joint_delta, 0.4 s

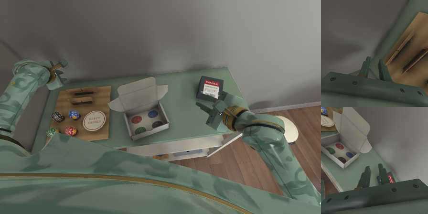R joints 6 30 -34 133 42 -66 -27, 387 -55 247, 61 61 -50, 72 -17 67, 24. L joints -9 44 16 95 45 -67 -35, 419 597 150, 56 34 -75, -55 -52 -65, 24. Torso joints 484. Base. Head 15 60. Camera 91 17 665, 48 13 -87, 26 -97 0

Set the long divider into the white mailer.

R800471377290966248496500 L740592314258852228364500 B500500500
